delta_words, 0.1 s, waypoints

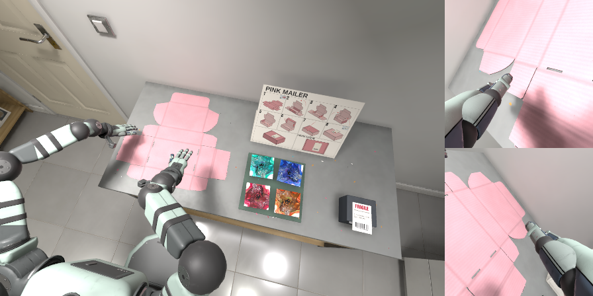R -163 798 238, 0 100 -4, 20 4 98, 25, tips 46 87 62, 22 120 81, 4 129 86, -15 122 82. L -464 932 429, -13 96 -24, -47 -27 -84, 25, tips 47 -87 63, 22 -120 81, 3 -129 86, -15 -122 82. Base. Camera 1819, 0 92 39, 100 0 0

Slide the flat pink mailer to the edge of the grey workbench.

R right 37 down 37 away 21 tipnear 3 ccw 4 open 1t500500500i500500500m500500500r500500499 L right 3 down 9 close 1t500500500i500500500m500500500r501501500 B500500500
